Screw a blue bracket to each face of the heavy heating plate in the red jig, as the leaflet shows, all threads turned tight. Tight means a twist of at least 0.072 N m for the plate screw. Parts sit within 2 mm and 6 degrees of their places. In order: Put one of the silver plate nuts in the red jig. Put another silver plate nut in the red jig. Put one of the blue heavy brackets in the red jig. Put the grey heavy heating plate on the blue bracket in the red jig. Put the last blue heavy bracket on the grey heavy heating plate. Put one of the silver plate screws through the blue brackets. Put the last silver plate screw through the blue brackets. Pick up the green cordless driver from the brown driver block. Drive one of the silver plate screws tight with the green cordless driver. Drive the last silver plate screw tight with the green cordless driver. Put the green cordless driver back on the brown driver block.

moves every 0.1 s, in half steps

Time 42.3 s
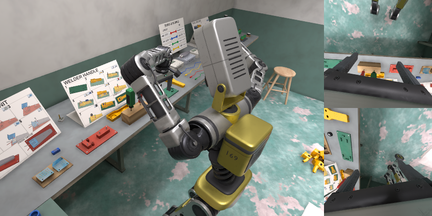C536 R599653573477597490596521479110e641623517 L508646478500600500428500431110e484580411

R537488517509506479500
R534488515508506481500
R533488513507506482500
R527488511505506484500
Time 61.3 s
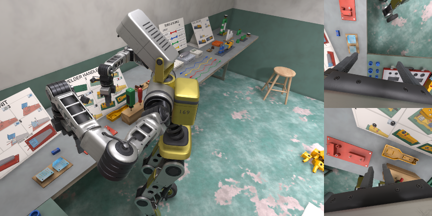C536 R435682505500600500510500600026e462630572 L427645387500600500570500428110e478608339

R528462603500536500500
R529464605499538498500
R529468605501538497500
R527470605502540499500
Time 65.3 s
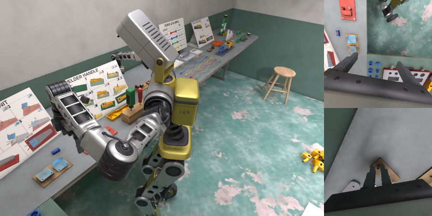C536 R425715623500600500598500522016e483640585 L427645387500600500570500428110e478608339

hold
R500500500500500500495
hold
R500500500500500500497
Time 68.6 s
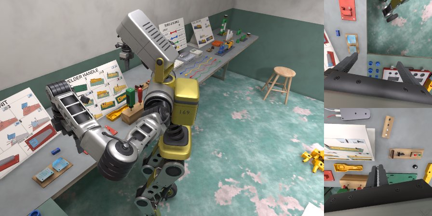C536 R451666583500600501534499594007e521628591 L427645387500600500570500428110e478608339

R495506384497464499500
R493508385497466499500
R490512384497466499500
R486516385497466499500
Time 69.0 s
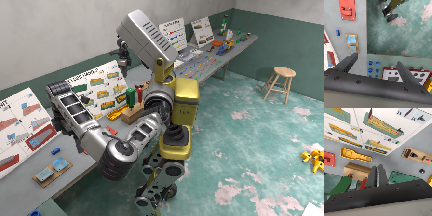C536 R449668559500600501509499600007e514628592 L427645387500600500570500428110e478608339

R483518389498464501500e426492496 Le500500500
R480520390498462501500
R474522392500462500500
R472528393499460498500
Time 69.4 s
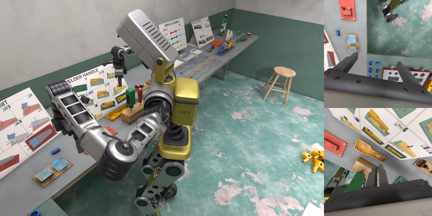C536 R445673535500600501481499598007e495627590 L427644387500600500570500428110e478608339

R467530397497458499500
R464532400498456501500e396506452
R460534402498456501500e399508442
R457538403498456501500e405510436
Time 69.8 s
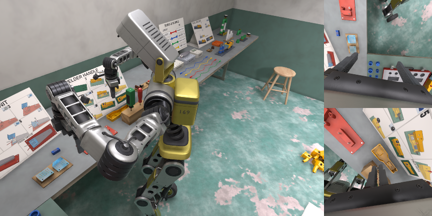C536 R437680513501600500450500587007e472628579 L427645387500600500570500428110e478608339

R454540406498454501500
R452540407498452501500
R452540407501454502500
R450542408499454503500
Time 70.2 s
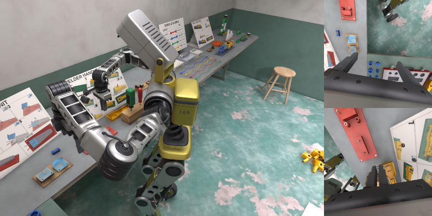C536 R427689493501600500424500564007e454632562 L427644387500600500570500428110e478608339

R451542410498454501500
R451542410500454500500
R450540408499452503500
R451542411499454503500
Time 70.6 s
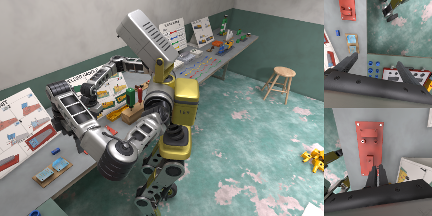C536 R417698473501600500406501534007e443637542 L427645387500600500570500428110e478608339

R455546421498458501500
R462550433500466500500
R476548460499480503500
R491542486499492503500
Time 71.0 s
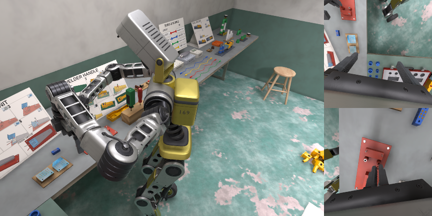C536 R410708461500600500401500514007e440642526 L427645387500600500570500428110e478608339

R494524502
hold
hold
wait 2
R500500500
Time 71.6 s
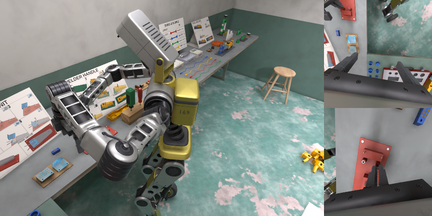C536 R410710461500600500401500514007e440644525 L427645387500600500570500428110e478608339

R500504500
R500508500
R500510500
hold
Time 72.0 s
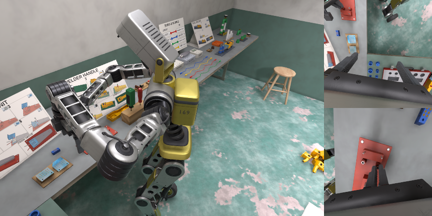C536 R410712461500600500401500514007e441645525 L427645387500600500570500428110e478608339

R498502501
R498504501
R500508500
R500510500
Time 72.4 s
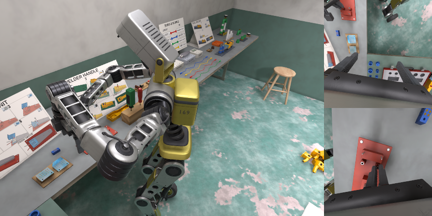C536 R410713461500600500401500514007e441645525 L427645387500600500570500428110e478608339

R500506500
R501504502
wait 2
R501504502500500500506
hold
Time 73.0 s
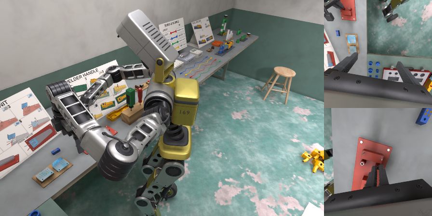C536 R410713461500600500401500514008e441645525 L427645387500600500570500428110e478608339

hold
hold
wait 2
R503478503 L481516505500498500465
R504452509499502498500 L461536510500496500500
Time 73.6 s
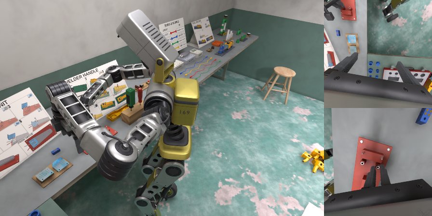C536 R410712461500600500401500513013e441645526 L426646388500600500570500429102e477608340

R509434535497508499500 L444556517500492500500
R522434562494514500500 L431568522500492500500
R527440582493516503500 L426572524500492500500
R530448589490518502540 L426574524499490503500e438506534
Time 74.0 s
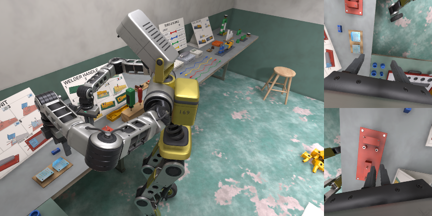C536 R414698473498600496402499522013e443638541 L412659392501600500574499433075e467606345

R531454593490520502540 L425574522499490503500
R532458595490520502540 L425576522501490502500
R532460595490520502517 L424574525501490502500
R532460595492520501500e573476590 L424574525501492502500
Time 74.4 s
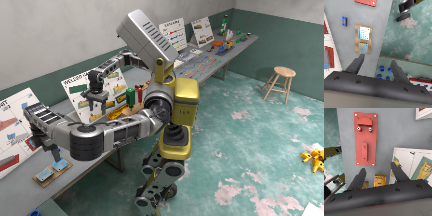C536 R420689493495599488407500536071e455635564 L396676397501600500579499439075e453609355

R530460596493520503500 L426576524501492502500
R530458596491520504500 L432582519501492502500
R532458595491518504500 L444588517501492502500e453540550
R530460596491518504500 L460590513e464542541
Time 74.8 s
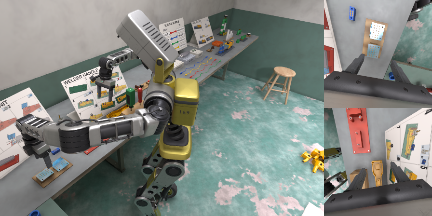C536 R427680514490598483413500549071e475630581 L382694401501600500583499444075e441616367

R530460596493520505500 L477574507e476536528
R530460596493520505500 L490554502501498502500
R530460596491520505500 L496528500
R530460596491520505500
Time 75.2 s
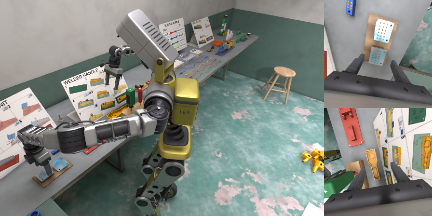C536 R433672532484596479420500560071e499628591 L379705402500600500583500445075e437623371

R529458594493520505500
R527460594494520507500
R526460597494518507500
R522460598494518507500
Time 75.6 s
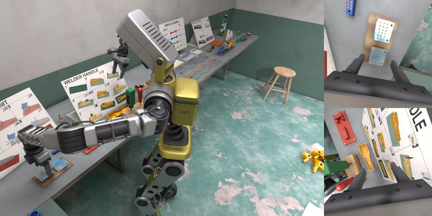C536 R440662555475594476431500573071e519628592 L378706402500600500583500445075e437623371

R519460600494520507500
R516460599494520507500
R510458601495520508500e526506496
R504458601495520508500e513508499
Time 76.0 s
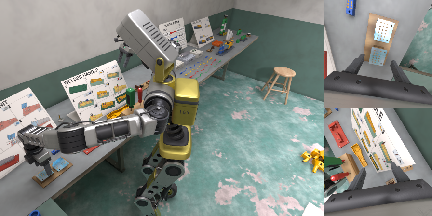C536 R443653577466591476443500582071e529628590 L378706402500600500583500445075e437623371

R498460601497520508500
R492462602497520508500
R485464600497518508500
R478466594497518508500
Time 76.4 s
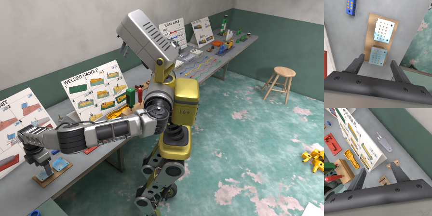C536 R442644599457587478455501589071e527628591 L378706402500600500583500445075e437623371

R477472575498514505500
R481482552500510504500
R488492526
hold
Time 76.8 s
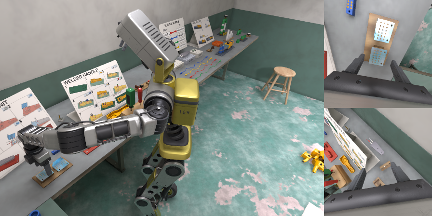C536 R438640611452586480462501592071e520627592 L378706402500600500583500445075e437623371

hold
hold
R500500500 L499512496500500500495
L495526493
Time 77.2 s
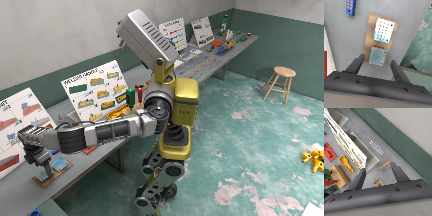C536 R438640611452586480462500592071e520627592 L378707402500600500583500445075e437623371

L496530495
L499524498500500500495
L499518498
L499518498500500500495
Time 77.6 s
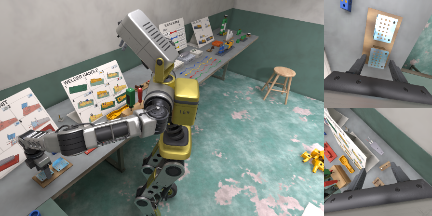C536 R438640611452586480462500592071e520627592 L378712401500600500583500445065e436626372

L500514500
L500510500
L500506500
hold
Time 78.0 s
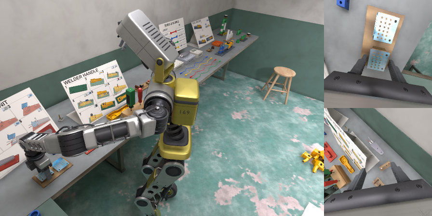C536 R438640611452586480462500592071e520627592 L378714401500600500583500445060e436628372

hold
L500500500500500500495
hold
L500500500500500500495
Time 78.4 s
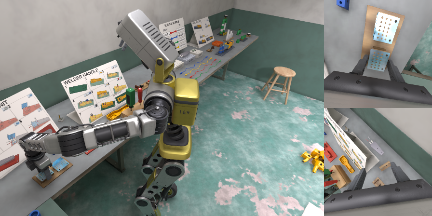C536 R438640611452586480462500592071e520627592 L378714401500600500583500445055e436628372

hold
L500500500500500500495
hold
hold
L500500500500500500505
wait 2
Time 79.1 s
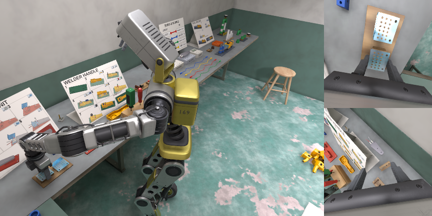C536 R438640611452586480462500592071e520627592 L378714401500600500583500445049e436628372

L500474500
L501446504500498500500
L512426519500486500500
L525424538499470498500
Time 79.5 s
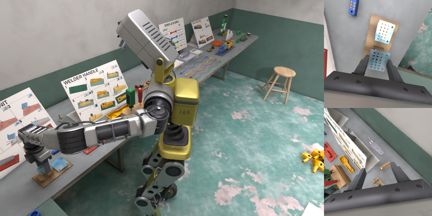C536 R438640611452586480462500592071e520627592 L379703404500600500587500451049e437622370

L537444557499452498500e504454505
L547474572500440500500
L551492579500434500500e495484515
L552498581500434500500e492494518
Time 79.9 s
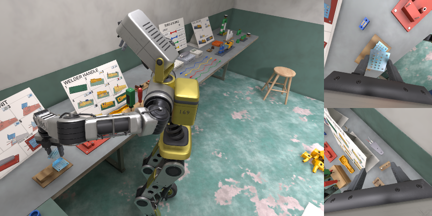C536 R438640611452586480462500592071e520627592 L389697419500600500600500494049e437615372

L552500581500434500500
L550500581500432500500
L551500579502432499500
L551500579502432499500
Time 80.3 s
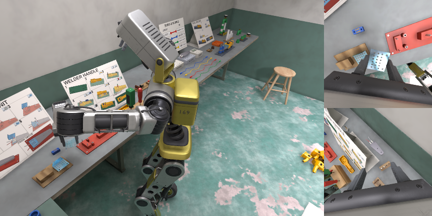C536 R438640611452586480462500592071e520627592 L401697437500600500591500542049e435612379

L551502579500432500500
L549508578500436500500e486484559
L541528563502446499500e485498557
L530546546502460499500
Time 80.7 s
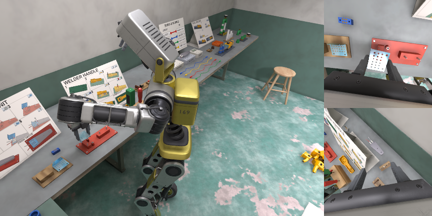C536 R438640611452586480462500592071e520627592 L410701452500600500565500576049e432610391

L516548524500478500500
L505540507
L500522500
L500508500
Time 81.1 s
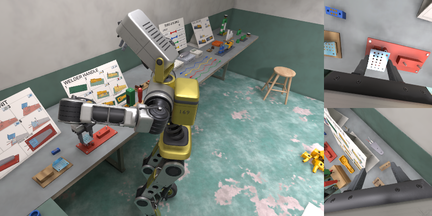C536 R438640611452586480462500592071e520627592 L411708454500600500560500580049e430614396

hold
hold
L499502498
L499506498501500502500
L500508500
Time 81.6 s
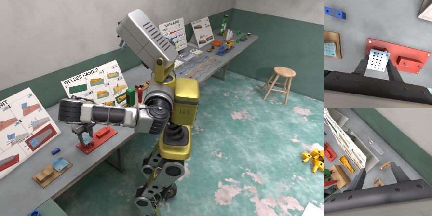C536 R438640611452586480462500592071e520627592 L411709454499600500560500580049e430615396

L500508500
L500512500
L500514500
L500516500
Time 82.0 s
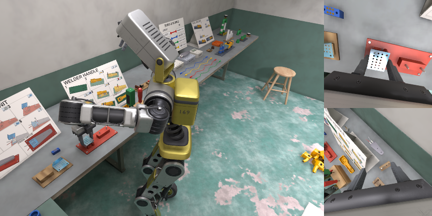C536 R438640611452586480462500592071e520627592 L411712454499600500560500580049e429616396

L500518500
L500514500
L500510500e499514496
hold
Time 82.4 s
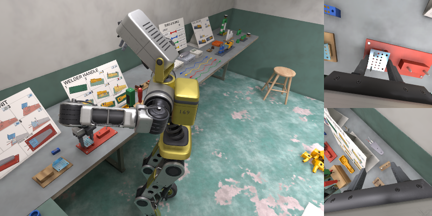C536 R438640611452586480462500592071e520627592 L411715454499600500560500580049e429619397

hold
hold
L500500500500500500511
hold
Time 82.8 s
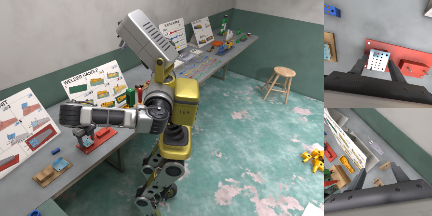C536 R438640611452586480462500592071e520627592 L411715454499600500560500580060e429619396

hold
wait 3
L500476500
L501450497
L504428481500506500500
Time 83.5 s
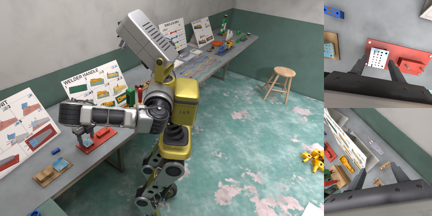C536 R438640611452586480462500592071e520627592 L411709453499600500560500580060e430616395

L509420462500514500500
L513420444500522500500
L517426432499526498500
L517430425499528498500
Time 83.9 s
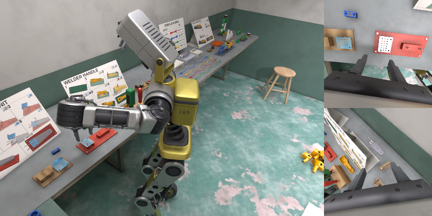C536 R438640611452586480462500592071e520627592 L414692442499600500571500570060e436606380

L518432423499528498500
L518432423499530498500e557476420
L518434423499530498500e561482425
L520434422499530498500e563492429
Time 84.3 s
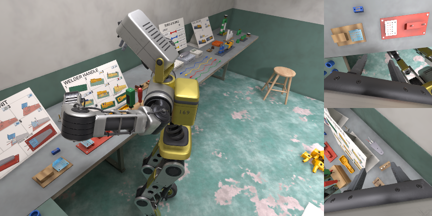C536 R438640611452586480462500592071e520627592 L418677426499600501585500553060e448602363

L520434422499530498500
L517432421498530501500
L517434421497528499500
L518434423497528499500
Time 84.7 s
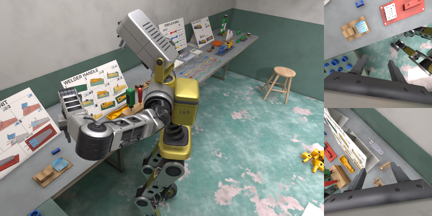C536 R438640611452586480462500592071e520627592 L422663409499600501594500533060e463603349

L518434423499530498500
L518434423499528498500
L515438428497526499500
L512450442497522499500
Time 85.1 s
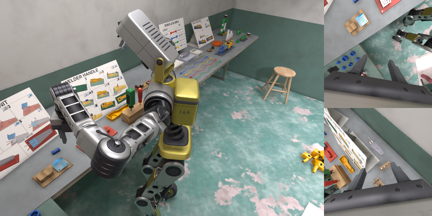C536 R438640611452586480462500592071e520627592 L426649393500600501599500513060e474609341

L508466460499516498500
L503482480
hold
L499500498e503492501
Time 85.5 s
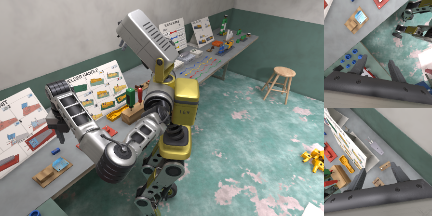C536 R438640611452586480462500592071e520627592 L427644387500600501600500506060e477610339

hold
L500500500
hold
B500500504
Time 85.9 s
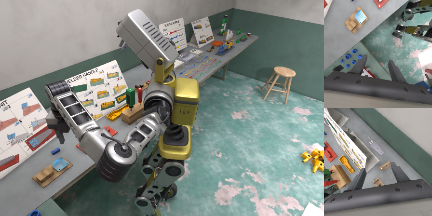C536 R438640611452586480462500592071e520627592 L427644387500600500600500506060e477609339

B499500513
B498500523
R499498498 B496500531
R497500499 B496500539
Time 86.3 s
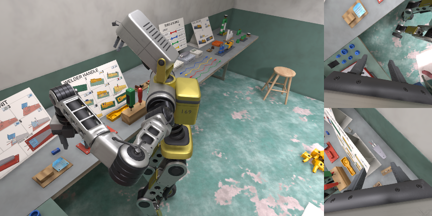C536 R428640604454586477455500589071e513627591 L434644380500600500599499514060e486609337

R497500499 L502500499 B495500548
B495500556
L501500498 B494499562
B493499567
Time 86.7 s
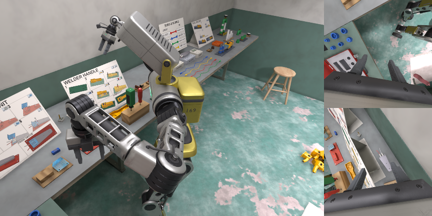C536 R406640586459586469440500580071e493627588 L452644366500600501595499531060e509609333

R500500500 B493500572
B493500576
B492499579
R500500498 B492499581
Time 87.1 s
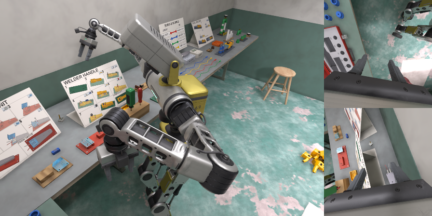C536 R384640556467586460423500564071e469627579 L479644353500600501586500552060e541609334

B492499581
B492500581
B492500580
B492500577
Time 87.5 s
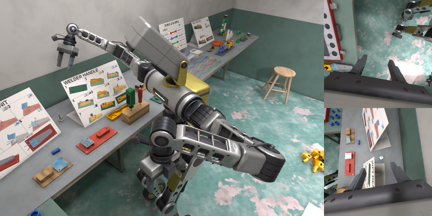C536 R368640520478586454410500544071e445627563 L510644347500600501570500571060e575610343

R499500502 B493499573
B493499569
B494499564
B495500557
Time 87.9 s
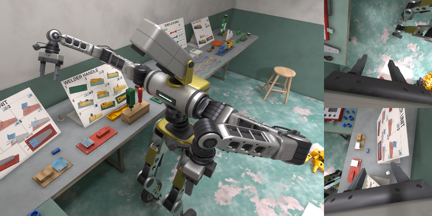C536 R362640488488586450403500524071e428627545 L536644347500600501555500584060e602610357

B495500550
R499500502 B496500542
B497500534
R500500503 L497500500 B498500525
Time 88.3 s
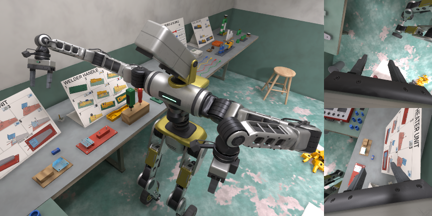C536 R362640469494586449401500513071e419627532 L551644350500600501544500590060e617609369

B498500516
R500500503
B493500501
R499500502 L498500499 B481500501
